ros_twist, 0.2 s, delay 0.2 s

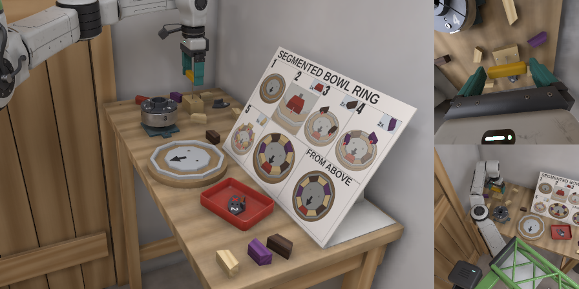R 856 -393 116, 0 0 -100, 96 29 0, 94. Base. Camera -337 -327 527, 87 -11 -48, -11 -99 4

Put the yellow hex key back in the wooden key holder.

twist: {linear: {x: -0.021, y: 0.016, z: 0.167}, angular: {x: -0.12, y: -0.17, z: 0.00}}
gripper: {position: 0.094}
cmd_vel: {linear: {x: 0.000, y: 0.000}, angular: {z: 0.00}}
